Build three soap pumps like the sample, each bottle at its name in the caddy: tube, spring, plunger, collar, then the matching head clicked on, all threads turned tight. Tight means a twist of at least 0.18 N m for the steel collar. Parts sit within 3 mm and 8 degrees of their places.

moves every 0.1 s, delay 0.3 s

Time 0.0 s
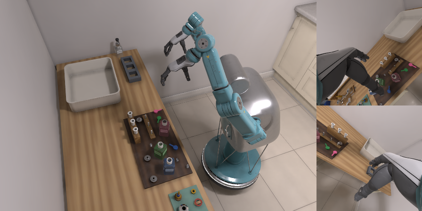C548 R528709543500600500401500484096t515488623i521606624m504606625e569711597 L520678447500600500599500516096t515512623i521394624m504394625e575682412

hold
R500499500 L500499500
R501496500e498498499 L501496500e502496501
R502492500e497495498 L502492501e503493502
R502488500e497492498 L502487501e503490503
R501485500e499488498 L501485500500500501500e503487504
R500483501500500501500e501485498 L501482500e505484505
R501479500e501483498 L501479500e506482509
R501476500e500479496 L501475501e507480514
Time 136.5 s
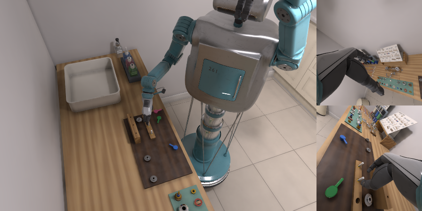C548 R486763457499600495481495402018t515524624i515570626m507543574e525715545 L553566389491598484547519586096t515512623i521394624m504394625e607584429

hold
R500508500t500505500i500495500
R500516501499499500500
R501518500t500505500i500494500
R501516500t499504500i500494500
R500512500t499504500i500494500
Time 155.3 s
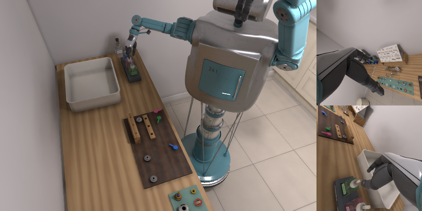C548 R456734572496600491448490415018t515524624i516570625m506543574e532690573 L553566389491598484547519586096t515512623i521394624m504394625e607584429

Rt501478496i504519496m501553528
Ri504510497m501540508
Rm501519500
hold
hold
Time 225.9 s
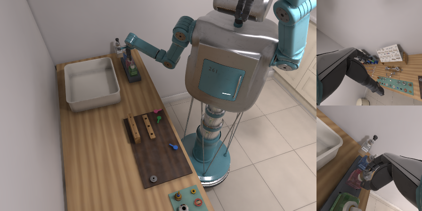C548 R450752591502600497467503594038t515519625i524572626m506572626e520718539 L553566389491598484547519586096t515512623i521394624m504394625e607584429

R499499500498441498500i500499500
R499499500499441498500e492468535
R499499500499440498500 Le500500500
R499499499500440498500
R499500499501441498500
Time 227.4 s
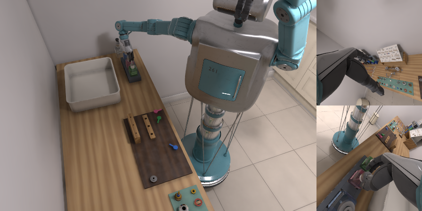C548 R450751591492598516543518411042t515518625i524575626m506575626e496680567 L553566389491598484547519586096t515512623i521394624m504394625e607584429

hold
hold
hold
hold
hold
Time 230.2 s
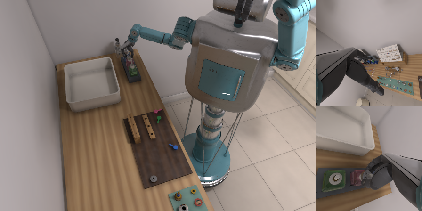C548 R449751592517598491413519545027t515525624i524567625m507568625e531702563 L553566389491598484547519586096t515512623i521394624m504394625e606584430

R502501501500557499500t501511498m500494498
R502501500500555499500t501510498
R501501499500545499500
R501501499500533499500
R501501499500518499500i499495499
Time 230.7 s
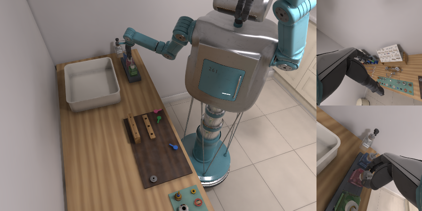C548 R450751592500598481496519598028t515525624i524567625m506568626e520711551 L553566389491598484547519586096t515512623i521394624m504394625e606584430

Rt501508498i499496499m500495498
Rt501509498
Rt501510498i499495499m500494498
Rt501509498i499496499m500495498
R500501500t500503500i500499500m500498500
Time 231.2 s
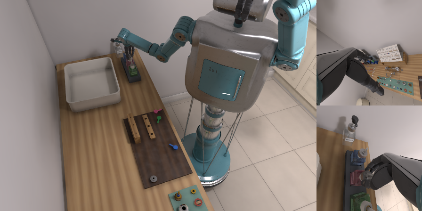C548 R450751592493598482535519592028t515525624i524567625m506568625e510711546 L553566389491598484547519586096t515512623i521394624m504394625e606584430

R500501500500497500500t500499500i500501500m500501500
R500501500500488500500t500499500i500502500m500502500
R499501500500476500500t500498500i500502500m500502500
R499500500500462500500t500498500i500503500m500503500
R499500500499451500500t500495500i500506500m500505500
R498500500499446500500
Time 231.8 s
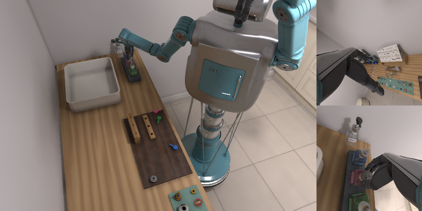C548 R450752592496598482524519595032t515523624i524569626m506570625e511711547 L553566389491598484547519586096t515512623i521394624m504394625e606584430

R498499499500445501500t500498500e529486524
R498499499500445501500
R499499498500444501500
R499500498499444500500
R499500499499445500500
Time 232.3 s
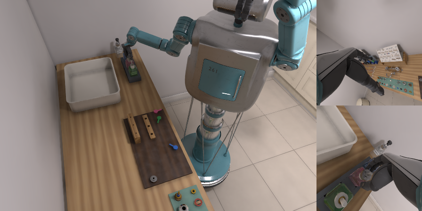C548 R450752592513598485439519577042t515518624i524575626m506575626e526708555 L553566390491598483547519586096t515512623i521394624m504394625e607584429

R499499499499445501500e491481517
R499499498500445501500
R499500498500445501500
R500500499500444500500
R501499499500444500500
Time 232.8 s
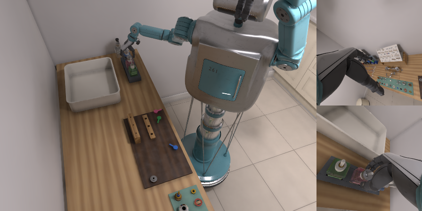C548 R450752591520598503403520488042t515519624i524575626m506575626e529697567 L553566389491598484547519586096t515512623i521394624m504394625e607584429

R501500498500445500500
R501500499500445500500
R501500499500446500500
R501499500500456500500
R501500500500468500500
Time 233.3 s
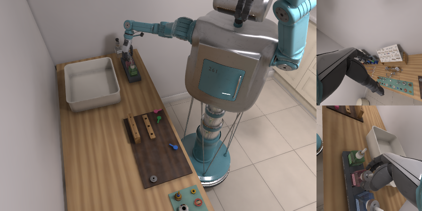C548 R450752591508598518459519411042t515519624i524575626m506575626e514687571 L553566389491598484547519586096t515512623i521394624m504394625e607584430

R501500500500483500500
R500500500500494500500
hold
hold
Rt500504500i500497500m500497500
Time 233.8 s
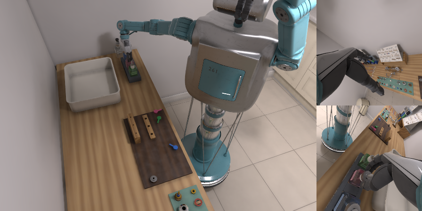C548 R450752591496598519516519403042t515519624i524575626m506575626e499681569 L553566389491598484547519586096t515512623i521394624m504394625e607584430

R500499500501499500500t500506500i500494500m500495500
Rm500494500
R500500501500503500500t500505500i500494500m500494500
R499500501499513500500t500505499i499498499m500498499
R499500500500525500500t501513497i499495499m500495498
R499501500500539500500t502521494i499492498m499491496
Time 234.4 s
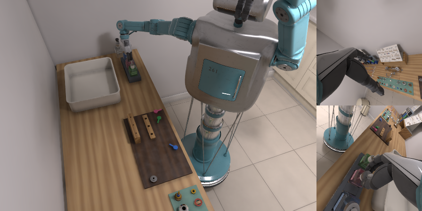C548 R450751591496598519517520404032t515523625i524570626m506570626e500681569 L553566389491598484547519586096t515512623i521394624m504394625e606584430

R499501501500550500500t502516495i499493498m499492497
R498500501500555500500t502517496i499492498m500491497
R498500501500557500500t502519495i499491498m500490497
R499500501500557500500t503521493i499490497m500489496
R500500502500557500500t503522493i498489497e534519493
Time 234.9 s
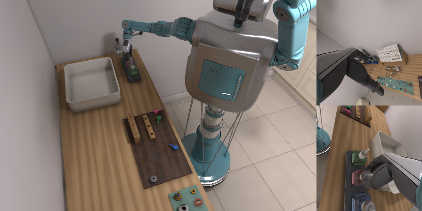C548 R449752591509598518456520413027t515526624i524568625m506569625e510685571 L553566389491598484547519586096t515512623i521394624m504394625e606584430

R500501502500557500500t503521493i498490497
R500501502500557500500t502520494
R500500502500557500500e512520484
R501500502500557500500
R501501502500558500500
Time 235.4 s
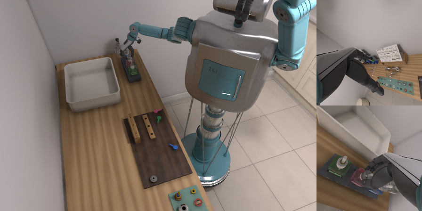C548 R449752592520598502402520495027t515527624i524568625m506569625e528695569 L553566389491598484547519586096t515512623i521394624m504394625e606584430

R501501502500558500500t502518495i499491498m500490497
R502501501500557500500
R502501501500557499500
R502500501500557499500
R502501501501555499500t502517495i498492498m499491497
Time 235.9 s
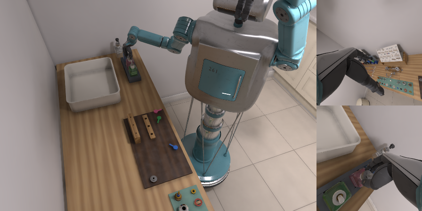C548 R449752592510598483447520582027t515527624i524568625m507569625e528706559 L553566389491598484547519586096t515512623i521394624m504394625e607584430

R502501500501545499500
R501500499500533499500
R501500499500518500500t502514496i499493498m500493497
Rt502513497
R500501500i499494499m500493498
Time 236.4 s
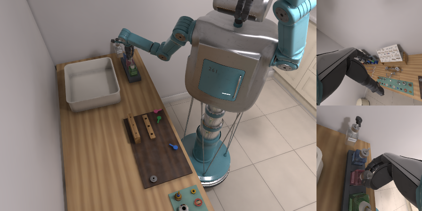C548 R450752592493598482534519592027t515527624i524568625m506569625e512710548 L553566389491598484547519586096t515512623i521394624m504394625e607584430

Rt501514496i499493499
Rt501511497i499495499m500494498
Rt500504499i500498499m500498499
R500500500500497500500t500499500i500500499m500501500
R500500500500487500500t500499500i500501500
R499500500500475500500t500498500i500502500m500502500
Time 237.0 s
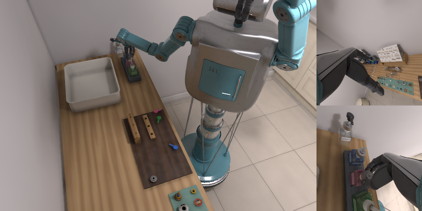C548 R450752592491598483543519588028t515526624i524568625m506569625e509710547 L553566389491598484547519586096t515512623i521394624m504394625e607584430

R499500501500460500500t500498500i500503500m500503500
R498500501500449500500t500496500i500504500m500504500e534495520
R499500500500443500500t500497500i500502500m500502500
R499500499500442500500i500501500
R498500498499442500500t500498500
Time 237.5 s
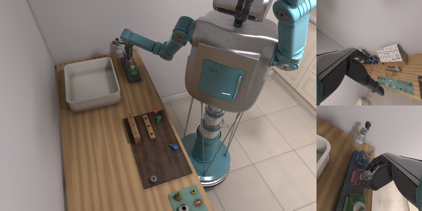C548 R449752592500598481500519598034t515523624i524571625m506572625e516710550 L553566389491598484547519586096t515512623i521394624m504394625e607584430

R498500498499442501500i500501500m500501500
R499499499499442501500
R500499499500442501500
R499499499500442501500
R499500498499442500500i500501500e481481513
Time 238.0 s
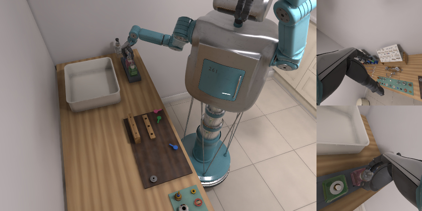C548 R450752591518598491415520548040t515519624i524573625m506574625e530703562 L553566389491598484547519586096t515512623i521394624m504394625e607584429

R500500498499442500500
R500500499500442500500
R500499499500442501500
R501499499500442500500
R501500499500442500500
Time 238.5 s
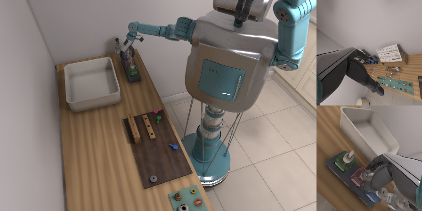C548 R450752591517598511417520448041t515519624i524575625m506575625e525692571 L553566389491598484547519586096t515512623i521394624m504394625e607584429

R501500499500444500500
R501500499500454500500
R501500500500467500500
R501500501500482500500
hold
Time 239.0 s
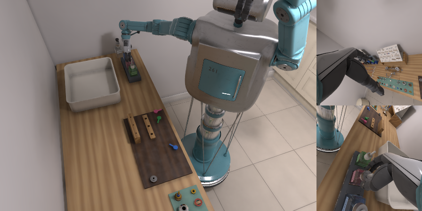C548 R449752591498598519509519402041t515519624i524575625m506575625e500681569 L553566389491598484547519586096t515512623i521394624m504394625e607584429

R500500500
R500500500500500500500
hold
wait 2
Rt500504500i500496500m500495500
R500500500500499500500
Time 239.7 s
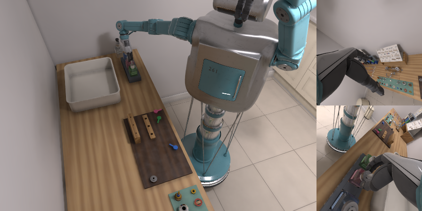C548 R450752591495598518524519405041t515519624i524575625m506575625e497680568 L553566389491598484547519586096t515512623i521394624m504394625e607584429

Rt500504500
R500500500500502500500t500503500i500497500m500495500
R500500500500513500500t500503500i500497500
R499500500500525500500t500498500i500497500m501500500
R499501500500539500500t500503499i499500500m500498499
R498501500500550500500t501513497i499496499m500493497
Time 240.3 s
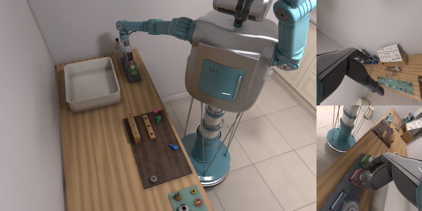C548 R449752591496598518518519403032t515523624i524570625m506569626e499680568 L553566389491598484547519586096t515512623i521394624m504394625e607584429

R498500501500556500500t502523494i499492498m499489496
R499500501500557500500t503524493i499489497m499487495
R499500501500557500500t502523493m499486495
R499500501500557500500i498489497
R499501502499557501500e531517493
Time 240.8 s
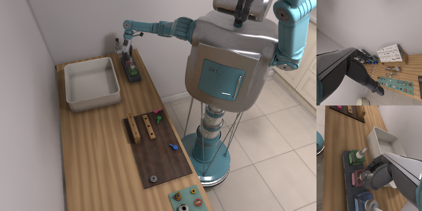C548 R449752592511598516444520419027t515526623i524568625m506569625e512686571 L553566389491598484547519586096t515512623i521394624m504394625e607584429

R500501502499557501500t502523493
R500501502500557500500e516519486
R501501502500557500500
R501501502500557500500
R501501502500557500500t502522494i499490498m500488496
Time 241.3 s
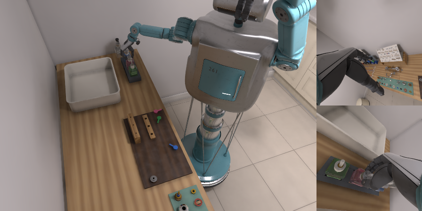C548 R449752592519598499402519507027t515526624i523567624m506568625e530695569 L553566389491598484547519586096t515512623i521394624m504394625e606584430

R502501502500558500500
R502501501500558500500
R502501500500557499500t502519494i499491497
R502501500500555499500t501517495i499492498m499489496
R502501500501546499500t501515496i499493498m499490497
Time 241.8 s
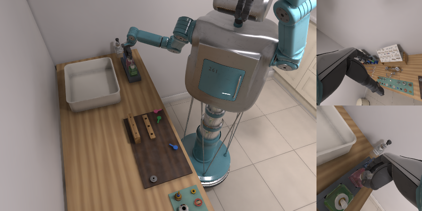C548 R449752592508598482458519588027t515526624i524567625m506568625e528705559 L553566389491598484547519586096t515512623i521394624m504394625e607584429

R502501499501533499500
R501501499500517499500
R501501500500506499500
hold
hold
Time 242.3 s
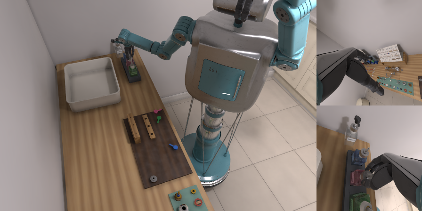C548 R450752592493598482534519592027t515526624i524567625m506568625e512709550 L553566389491598484547519586096t515512623i521394624m504394625e607584429

R500501500500499500500t501511498i499495499m500493498
R500501500500497500500t500504499i500498499m500498499
R500501500500488500500t500499500i500501500m500501500
R499501500500476500500
R499501500500462500500t499499500i500502500m500502500
R498500499500451500500t499498500i500502500m500503500
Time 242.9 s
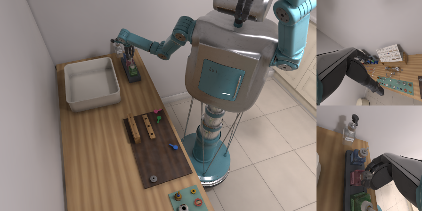C548 R450752592493598482535519592028t515525624i524568625m506568626e511709549 L553566389491598484547519586096t515512623i521394624m504394625e607584429

R498500499500445500500t499496500i500505500m500506500
R498500499500444500500t500496500i500506500
R499500499499445501500i500504500
R499499499499445501500i500501500
R499499499499445501500
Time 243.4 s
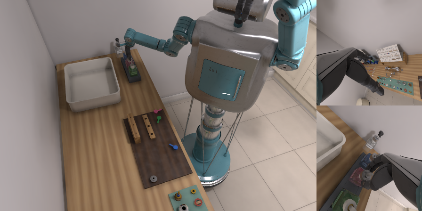C548 R450753592508598483466519592035t515522624i524572625m506572626e524708556 L553566389491598484547519586096t515512623i521394624m504394625e607584429

R498499498499444500500
R499500498500444500500
R499500498500445501500
R500500499499445501500
R500499499499445500500
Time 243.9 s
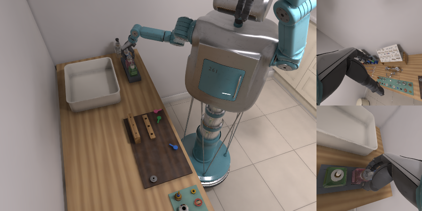C548 R450753591520598497404520519041t515519624i524575625m506575626e531697567 L553566389491598484547519586096t515512623i521394624m504394625e607584429

R500499498500445500500
R500500498500444500500
R501500499500444500500
R501500499500446500500
R501500500500456500500
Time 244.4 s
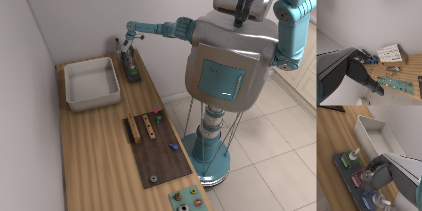C548 R450753591513598514433519428041t515519624i524575625m506575626e518687572 L553566389491598484547519586096t515512623i521394624m504394625e607584429

R501500500500468500500
R501500500500483500500
R500500500
hold
hold
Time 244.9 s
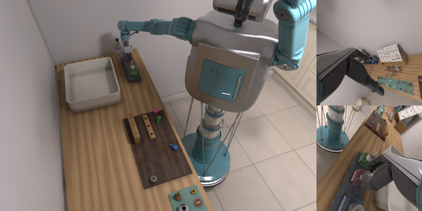C548 R450753591498598519510519402041t515519624i524575625m506575626e500681569 L553566389491598484547519586096t515512623i521394624m504394625e607584429

hold
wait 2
R500499500500499500500t500505500i500496500m501494499
hold
R499499501t500505500i500496500m500495500
R499499501500503500500t500504500i500496500m500496500
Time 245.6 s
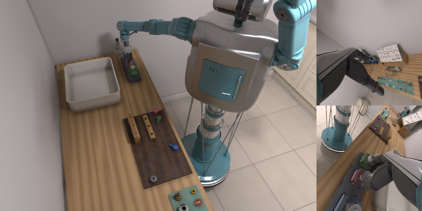C548 R450753591497598519515519403041t515519624i524575625m506575626e498680568 L553566389491598484547519586096t515512623i521394624m504394625e607584429

R499500500500512500500t500499500i500496500m500499500
R500500500500524500500t500500499i500501500
R499500500500539500500t501509499i500499500m500496499
R499500501501551500500t502517497i499495499m499493498
R499501502500556500500t501516497m499492498
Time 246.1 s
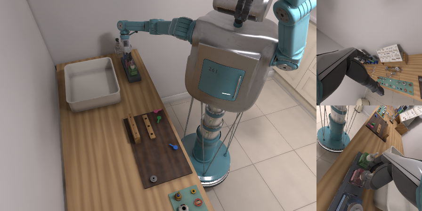C548 R449752591499598519504519402032t515522624i524569625m507570625e499680569 L553566389491598484547519586096t515512623i521394624m504394625e607584429

R499501502500557501500t502516496i499493498m499491497
R499501501500557501500t502517495i499492498m500490497
R499501501500557500500t502519494i499491498m500489496
R500501502499557500500t503521493e528515493
R500501502499557500500
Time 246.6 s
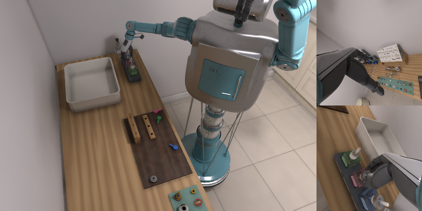C548 R449752591515598513423520440027t515526624i524568625m506569625e518688572 L553566389491598484547519586096t515512623i521394624m504394625e607584429

R500501502500557500500t502520494
R501501502500557500500t502519494e504521484
R501501502500557500500
R501501502500558500500t502518495
R502501501500558500500
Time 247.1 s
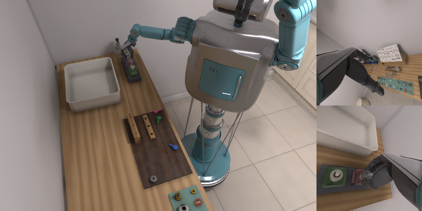C548 R449752592518598493409520536027t515527624i524568625m506569625e532695568 L553566389491598484547519586096t515512623i521394624m504394625e607584429

R502501501500557499500t501516495i499492498m500490497
R502501501500557499500m500491497
R502501500500555499500i499493498
R502501499500545499500
R502500499500533499500t502518495i498492498m499490497
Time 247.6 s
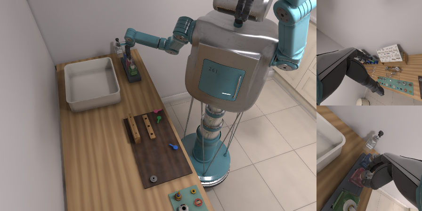C548 R449752592502598480486520597027t515527624i524568625m506569625e524706558 L553566389491598484547519586096t515512623i521394624m504394625e607584429

R501500500500518499500t502519494m499489496
Rt502517495i499493498m499490496
Rt502514496i499494498m500492497
Rt501513497i499494499
Rt501510498i499496499m500494498
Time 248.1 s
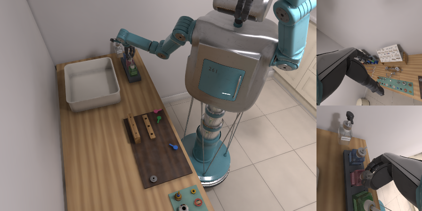C548 R450752592491598483545519587027t515527624i523568625m506569625e510708550 L553566389491598484547519586096t515512623i521394624m504394625e607584429

Rt500504499i500498500m500498499
R500501500500497500500t500500499i500501500m500501500
R500501500501489500500t500499500m500501500
R499500499502478500500t500499500i500502500m500502500
R499500499503465500500t500498500i500503500m500503500
R499500500504455500500t500497500i500504500m500504500e535496518
R499500500504450500500t500497500
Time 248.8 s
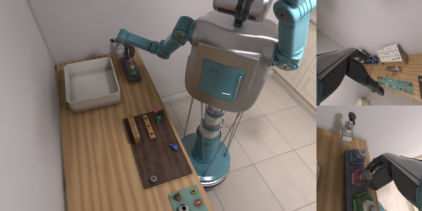C548 R450753592493598483538519590030t515524624i524570625m506570625e511708551 L553566389491598484547519586096t515512623i521394624m504394625e607584429

R499500499504448501500t500497500i500501500
R499499498504448502500m500501500
R500499499503449503500t500498500i500501500
R500500499502449504500
R500500499501449505500
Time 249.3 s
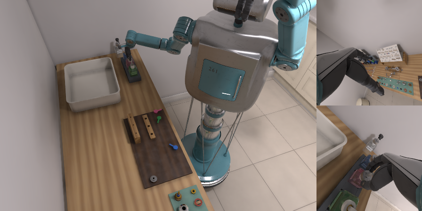C548 R449753592505599489461512591038t515521624i524574625m506574625e528706559 L553566389491598484547519586096t515512623i521394624m504394625e606584430

R500499500501452505500
R500499501500456504500
R499499501500462504500e492489508
R499499501499468504500e488502499
R499499499499479503500
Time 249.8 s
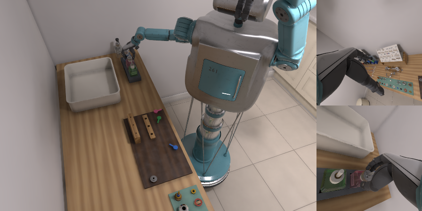C548 R450753591504600500401504516041t515519624i524575625m506575625e540691571 L553566389491598484547519586096t515512623i521394624m504394625e606584430

R499499499500491501500
R500500500
hold
R501500500500500500500
R500500500
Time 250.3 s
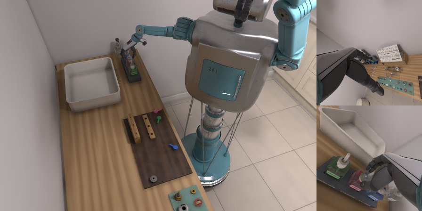C548 R449752591499600500403499477041t515519624i524575625m506575625e536691571 L553566389491598484547519586096t515512623i521394624m504394625e607584429

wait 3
R502500501500499500500t500504500i500496500m500495500
R503500501
Ri500496500m500495500
R501500500500502500500t500503500i500496500m500496500
R500500500500510500500t500503500i500496500
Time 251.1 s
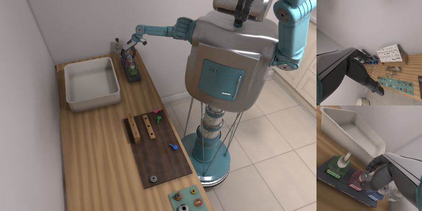C548 R450753592500600500403500476037t515521624i524573625m506572625e536691571 L553566389491598484547519586096t515512623i521394624m504394625e607584429

R500500500500520499500m501500500e512506495
R501501500500532499500t500503500i500499500m500498499e514514489
R501501500500541500500t501513497i499496499m500492497
R500500500500545501500t502522494i499491498m499487496e506528476
R499500500500545501500t503523493i499490497m499487495
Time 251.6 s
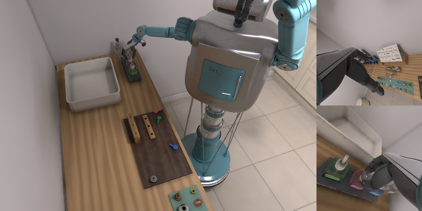C548 R450753592501600500400501496030t515524624i524568625m507570626e539692571 L553566389491598484547519586096t515512623i521394624m504394625e607584429

R499500501501538500500t503524493i499488497m499486495
R500499501501528500500m500486495
R500499501500515500500t503523493i498489497
R500500500500505500500t503522494i498490498m500487496
R500500500t503519495i498492498m499489497
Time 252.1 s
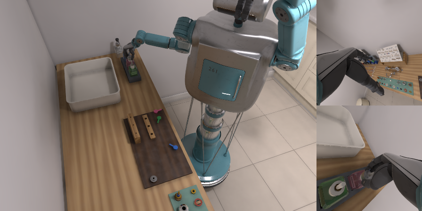C548 R450753591500600500423500564026t515526624i524567625m506568625e540706559 L553566389491598484547519586096t515512623i521394624m504394625e606584430

Rt502517495i499493498m499490497
R500500500t502513496i499494498m500492497
Rt501511498i499495499m500493498
Rt501510498i499496499
Rt501512497i499495499m500492497
